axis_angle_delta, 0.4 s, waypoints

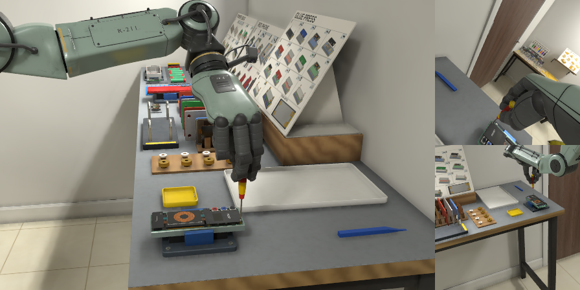R 626 -238 133, 2 -11 -99, -21 -97 10, 1, tips 21 44 149, 32 66 151, 8 62 149, -14 51 69. Base. Camera 245 -787 425, 49 80 -35, 85 -52 0

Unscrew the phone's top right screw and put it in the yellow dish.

position: -0.4 -0.1 -0.2; rotation: -0.01 -0.01 1.00 33.8; gripper: 0.0; thumb: 0.1 0.6 -0.2; index: -0.2 -0.6 -0.2; middle: 0.0 0.0 0.0; ring: 0.0 0.0 0.0
base: 0.0 0.0 0.0
